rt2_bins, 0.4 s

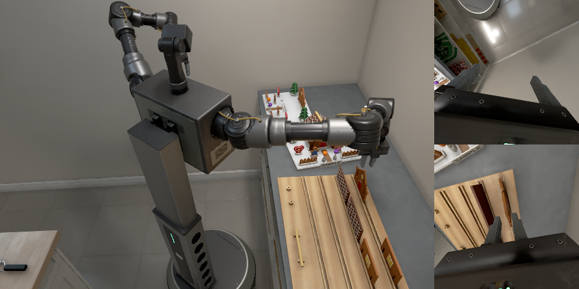R 472 -594 183, 0 0 -100, 63 -78 0, 24. L 441 454 332, 0 0 -100, 0 100 0, 110. Base. Camera -569 -787 1189, 52 53 -67, 65 -76 -10

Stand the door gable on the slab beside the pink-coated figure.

0 127 127 124 128 128 128 200 128 128 128 128 128 128 0 128 128 128
